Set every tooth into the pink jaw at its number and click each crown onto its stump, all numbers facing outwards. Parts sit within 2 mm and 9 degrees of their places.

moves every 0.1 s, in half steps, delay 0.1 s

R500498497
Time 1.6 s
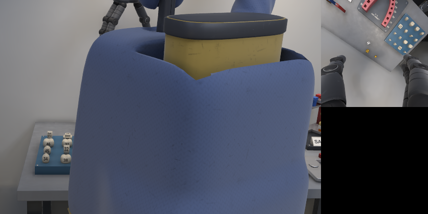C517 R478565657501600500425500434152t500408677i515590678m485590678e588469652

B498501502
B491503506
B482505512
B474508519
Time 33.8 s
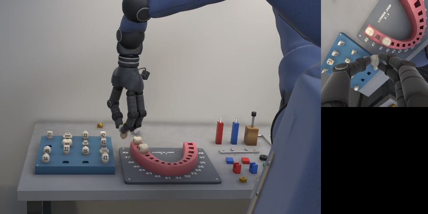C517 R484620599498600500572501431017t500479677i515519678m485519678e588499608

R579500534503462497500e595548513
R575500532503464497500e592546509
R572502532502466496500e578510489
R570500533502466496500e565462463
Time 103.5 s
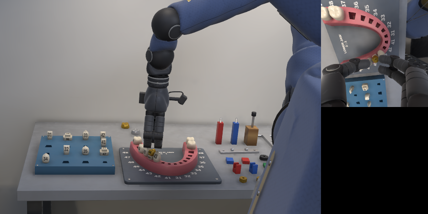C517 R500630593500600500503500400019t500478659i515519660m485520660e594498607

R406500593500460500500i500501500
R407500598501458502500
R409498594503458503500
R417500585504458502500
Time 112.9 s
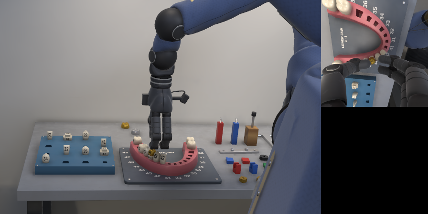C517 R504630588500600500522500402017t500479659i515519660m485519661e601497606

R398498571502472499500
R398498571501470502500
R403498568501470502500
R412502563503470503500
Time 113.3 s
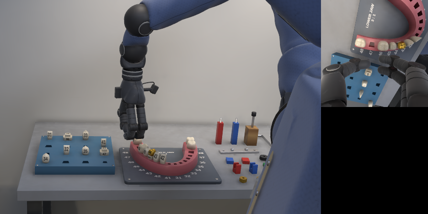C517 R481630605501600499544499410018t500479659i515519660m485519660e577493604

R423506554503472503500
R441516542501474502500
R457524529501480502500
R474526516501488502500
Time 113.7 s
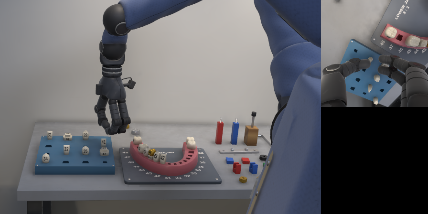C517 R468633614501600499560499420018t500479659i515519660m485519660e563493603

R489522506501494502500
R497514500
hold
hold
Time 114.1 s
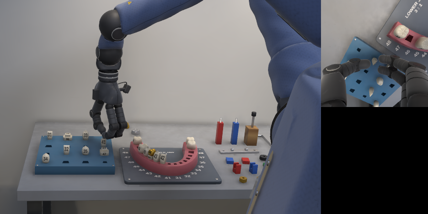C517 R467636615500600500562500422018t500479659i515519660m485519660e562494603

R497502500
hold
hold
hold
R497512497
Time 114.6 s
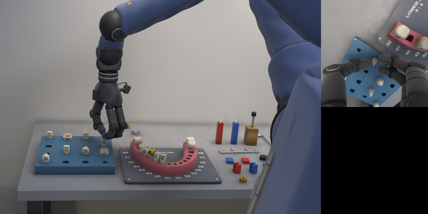C517 R467636615500600500562500422018t500479659i515519660m485519660e562494604

R497526497
R499534498
R499532498501500502500
R499524498
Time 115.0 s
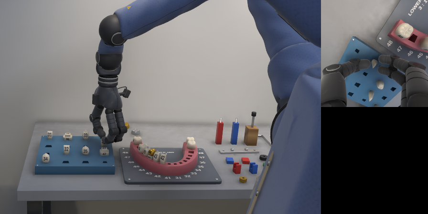C517 R467641615500600500562500422018t500479659i515519660m485519660e560497605

R499516498
hold
hold
Rt500505500i500496500m500496500
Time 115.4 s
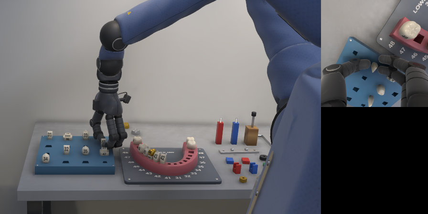C517 R467644615500600500562501422018t500479659i515519660m485519660e560498606

Ri500495500m500495500
Rt500505500i500495500
Rt500504500i500495500m500495500
Rt500499500i500495500m500500501
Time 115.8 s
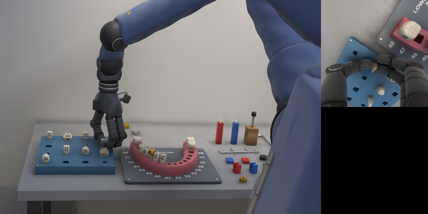C517 R467644615499600500562501422009t500484659i515514660m485515660e560498606

Ri500495500
Ri500495500m500501500
Rt500502499i500500499m500498499
Rt500504498i500500498m500496498
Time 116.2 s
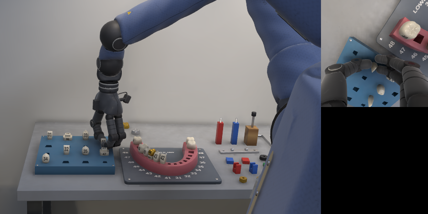C517 R467644615499600500562501422007t500482659i515509660m485515661e560498606

Rt500505498i500500499
hold
Rt500503499
hold
hold
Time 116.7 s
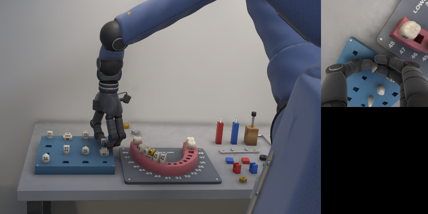C517 R467644615499600500562501422005t500484659i515509659m485515660e560498606

R499494498
R499484498
R497470497
R496458498
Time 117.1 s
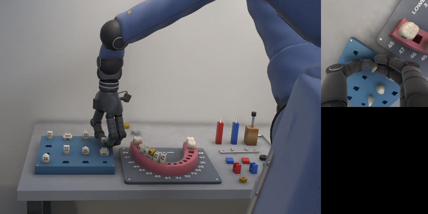C517 R468642615499600500562501422005t500484659i515509659m485515660e561497605

R497444497
R503434495500502497500
R520436484500504497500
R542450469500506500500
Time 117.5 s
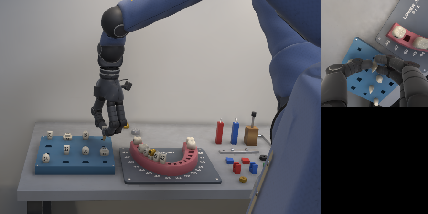C517 R468632614500600501562501421005t500484659i515509659m485515660e564492602

R571472451500508500500
R592490436499510498500
R603500427499510498500
R608504424499510498500
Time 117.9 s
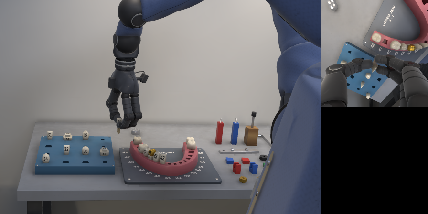C517 R482624605499600501557501418005t500484659i515509659m485515660e581489602

R606504425500510497500e609522505
R601504427499510496500e598504491
R591504432497510497500e587500484
R579510442497510497500e579510490
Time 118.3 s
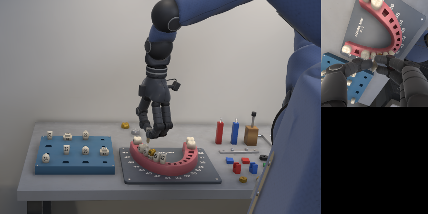C517 R505625590499600501551502414005t500484659i515509659m485515660e602491602

R556526461497508497500
R532542477
R512540490
R502532496
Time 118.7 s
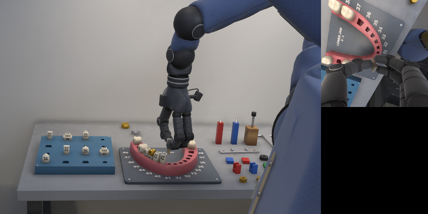C517 R519630581500600500547501412005t500484659i515509659m485515660e611495602

R497516497
R497506497
hold
hold
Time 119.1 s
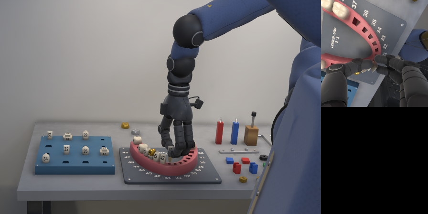C517 R519633581500600500547500412005t500484659i515509659m485515660e611496603

hold
R496502498
R496504498
R495506497502502499500
R496508498
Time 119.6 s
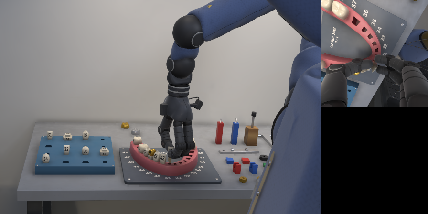C517 R519634581500600500546500411005t500484659i515509659m485515660e610496603

R497510497
R499510498
R497510500
R496510498
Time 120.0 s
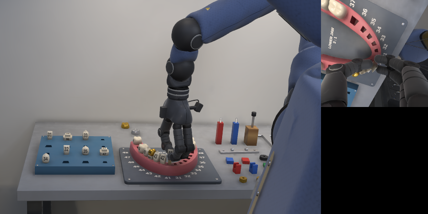C517 R519636581501600501546500411005t500484659i515509659m485515660e609497604

R496510498
R496510498
R497510500
R497510500
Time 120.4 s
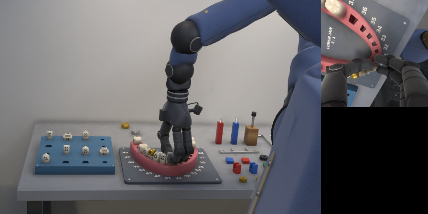C517 R519638581501600501546500411005t500484659i515509659m485515660e608498605

R497510497
R497510497
R496508498
R496506498
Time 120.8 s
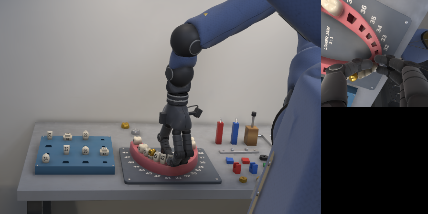C517 R519640581501600501546500411005t500484659i515509659m485515660e607499606

hold
hold
R497500500t500502499m500497499
R497498500t500501500m500499500
Rt500499500i500502500m500501500
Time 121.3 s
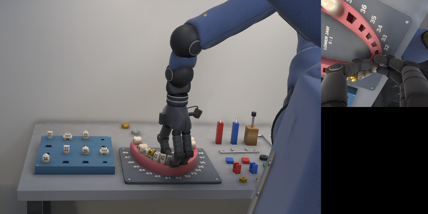C517 R519640581501600501546500411005t500484659i515509659m485515661e607500606

R497492497i500501500
R496474498t500498500i500502500m500502500
R490456500t500497500i500503500m500503500
R466454509500504500500t500490500i500514501m500510500
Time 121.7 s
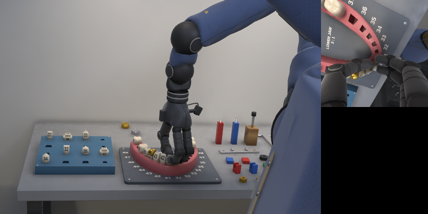C517 R518635581500600501546500411009t500482659i515511659m485517661e609497604

R441464519500510500500t500492500m500508500e476484496
R416482529500514500500e446488503
R404494534500516500500i500505500m500501499e432496508
R395500535500516500500e422498508
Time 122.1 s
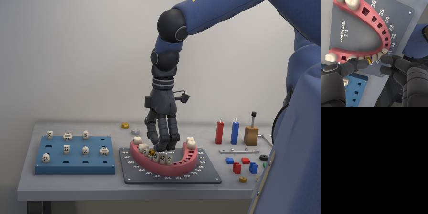C517 R506631585501600501539500408027t500475659i515523660m485525661e600492603

R392498538500518503500
R390498539501518502500
R390500539501520502500
R397504534501520502500
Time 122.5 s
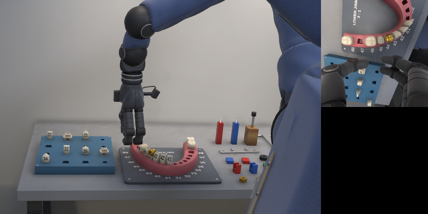C517 R480630594502600500525500403027t500474659i515524660m485524660e573489602

R420516528500518503500
R444524519500514503500
R470528511503510503500
R487522503
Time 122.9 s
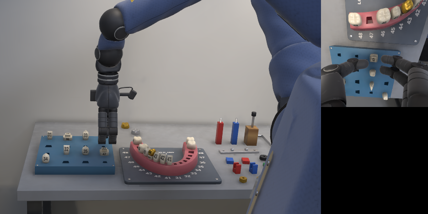C517 R468635599501600500514500401027t500474659i515524660m485524660e561492602

R496514498
hold
R497502500
R497502500
hold
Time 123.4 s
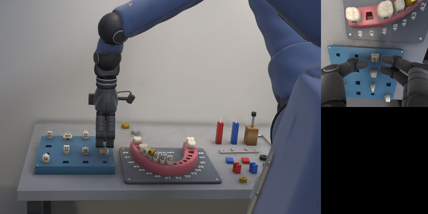C517 R468637599500600501514501401027t500474659i515524660m485524660e560493602

hold
R500514500497500500500
R501526502
R501534502
R499534498
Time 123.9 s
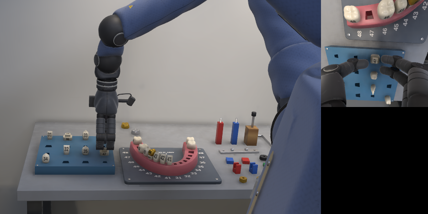C517 R468640599500600500514500401027t500474659i515524660m485524660e560495604

R497526497
R497518497
hold
hold
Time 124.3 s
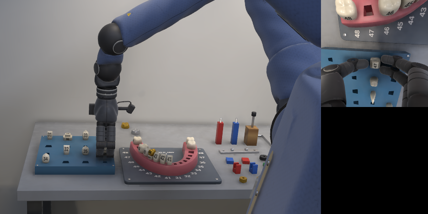C517 R468645599500600500514500401027t500474659i515524660m485524660e558497605

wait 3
R497500500t500505500i500496500m500496500
Rt500506500
Ri500495500m500495500
Rt500504500i500495500m500495500
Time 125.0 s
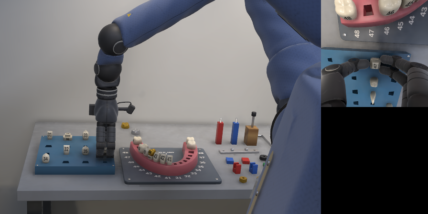C517 R468645599500600500514500401020t500479659i515521660m485521660e558497605

Rt500498500i500501500m500500501
Rt500500498i500500499m500499499
Rt500502497i500498498m500498498
Rt500504498i500497499m500497498
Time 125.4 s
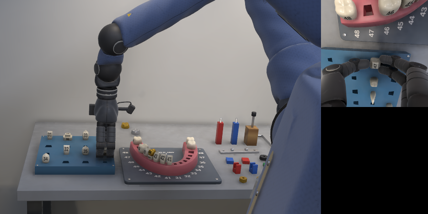C517 R468645599500600500514500401019t500478658i515520659m485520660e558497605

hold
Rt500504499i500497499m500497499
hold
Rm500496499
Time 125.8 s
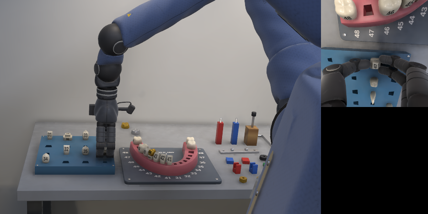C517 R468645599500600500514500401018t500479658i515520659m485520660e558497605

Ri500496499
hold
R499498498
R499496498
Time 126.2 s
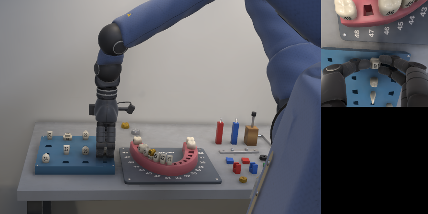C517 R468644599500600500514500401017t500479658i515520660m485520660e559497605

R499490498
R496484498
R496472498
R497462500
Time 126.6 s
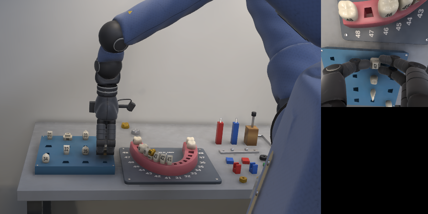C517 R468641599500600500514500401017t500479658i515519660m485520660e560495604

R499450498
R502446499500502500500
R508446501500516500500
R519456505499536498500
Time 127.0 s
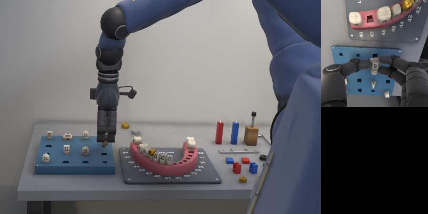C517 R469630599500600500509500400017t500479658i515519660m485520660e566491602

R532468511499560498500
R542480515499576498500
R550492514499584498500
R551500513499584498500
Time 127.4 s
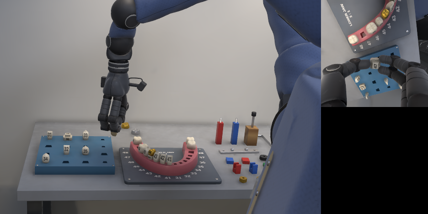C517 R478625602500600499460499409017t500479658i515519660m485520660e578494605

R550502514500584500500
R551502516500584500500
R550506514499580498500
R546514512500572497500
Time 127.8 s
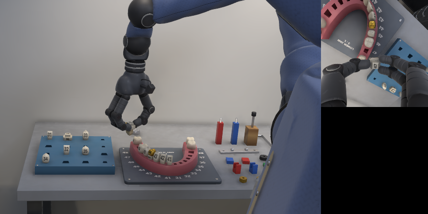C517 R489625606499600499415499448017t500479658i515519660m485520660e592502610

R533528509500550497500
R519538505500524497500
R508538504500510497500
R500528500
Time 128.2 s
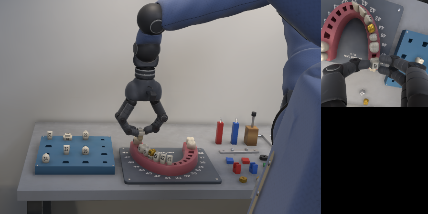C517 R495631607500600500405500470017t500479658i515519660m485519660e596508613

R497514497
R497506497501498502500
hold
R497500500
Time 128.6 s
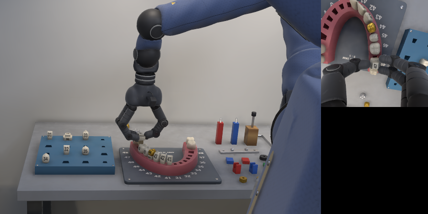C517 R495634607500600500405500470017t500479658i515519660m485519660e596510614

hold
hold
hold
R497500500
R494502499499500498500
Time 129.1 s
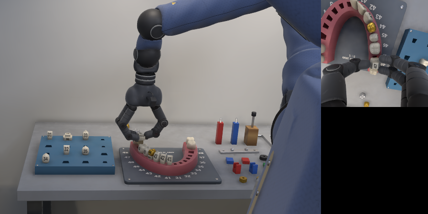C517 R495634607500600500405500470017t500479658i515519660m485519660e595510614

R494506499t500503500i500496498m500496498
R494510499
R497510500
R499510498
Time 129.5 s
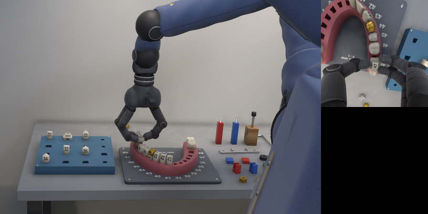C517 R494636607500600499405500470018t500479659i515519660m485519660e594510614

R499510498
R499510498
R496510498t500503499
R496510498t500502499i500497498m500497498
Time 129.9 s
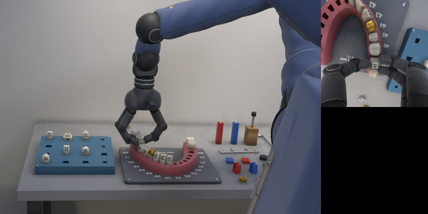C517 R494638607500600499405500470018t500479659i515519660m485519660e594511614

R497510500
R497510500
R496510498
R496510498
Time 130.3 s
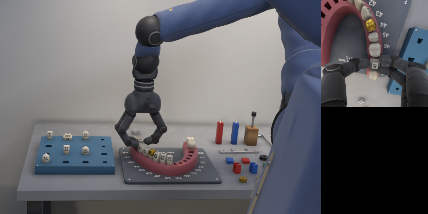C517 R494640607500600499405500470018t500478659i515519659m485519660e593512615

R496508498
hold
hold
Rt500504499
Ri500497499m500497499
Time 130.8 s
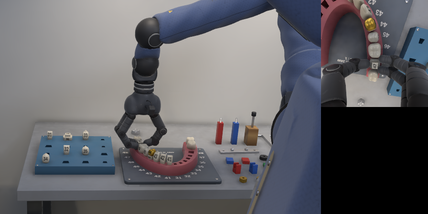C517 R494641607500600499405500470018t500478659i515519659m485519659e593512615

Rt500502499i500498499m500498499
Rt500499500i500499500m500499500
R497498500t500498500i500502500m500502500
R499496498t500497500i500503500m500503500
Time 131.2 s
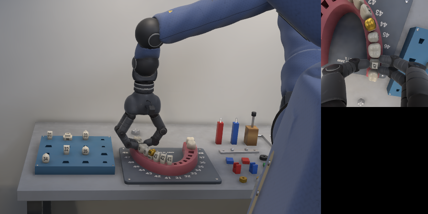C517 R494641607500600499405500470019t500477659i515519659m485519660e593512615

R499484498t500503500i500500501m500500501
R497468497t500503499i500500501m500500501
R483456501502494499500t500504499i500498500m500498500
R461456506502482499500t500501500i500499500m500499500
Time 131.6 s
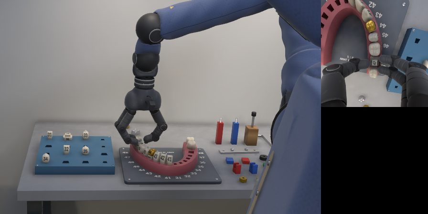C517 R493635607500600500405500468018t500479658i515520660m485520660e593509614

R433466513502462499500
R409484521500440500500
R392496525500424500500
R380500527500414500500
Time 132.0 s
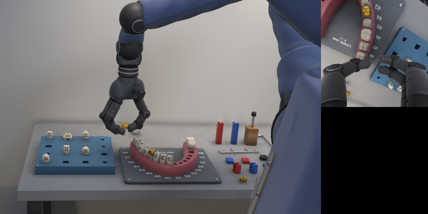C517 R476630611501600500425500434017t500479659i515519660m485519660e575499608

R378498526501414502500
R376498528501414502500
R379500528501414502500
R379500525501414502500
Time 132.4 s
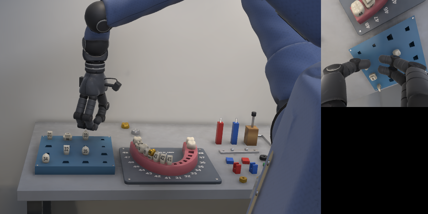C517 R451630617502600499478500402017t500479659i515519660m485519660e547493599

R386500524503414503500
R396502524503416503500e412518473
R417508521503424503500e434536494
R436520516501434502500e456550512
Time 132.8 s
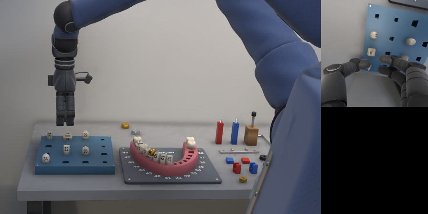C517 R429631622501600500537500407017t500479659i515519660m485519660e526495591

R458526511501452502500e475550523
R478528505501474502500e493544526
R493520501e506534526
R499510498e512528524
